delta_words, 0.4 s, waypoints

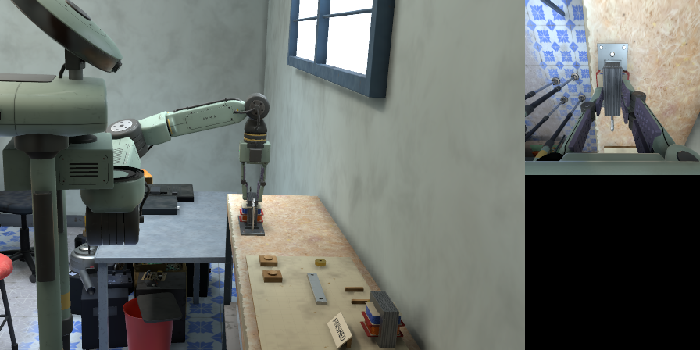R -7 433 1605, -1 100 0, 100 1 9, 28. Base. Camera 531, 1 23 97, 100 -5 0

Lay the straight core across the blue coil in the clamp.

R down 5 close 9 B500500500
